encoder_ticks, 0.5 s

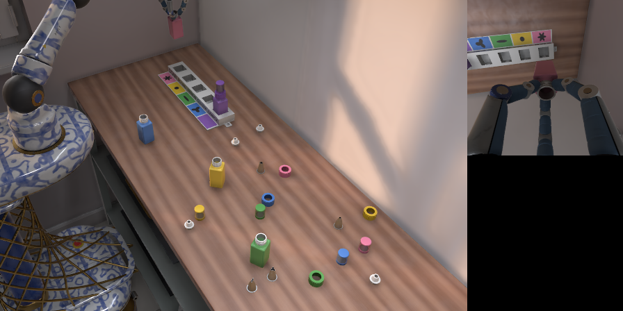R joints -34 49 -46 46 40 88 -52, 646 199 290, 11 13 -98, 56 81 17, 21, tips 0 -17 145, 17 10 146, -17 10 146. Torso joints 577. Base. Camera -29 -1289 1110, 39 62 -69, 85 -53 1
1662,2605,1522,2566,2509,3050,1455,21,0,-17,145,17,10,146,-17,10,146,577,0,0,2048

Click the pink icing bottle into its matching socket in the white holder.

1663,2604,1522,2567,2509,3050,1454,6,0,6,133,-16,-6,122,17,-6,121,577,4,25,2048
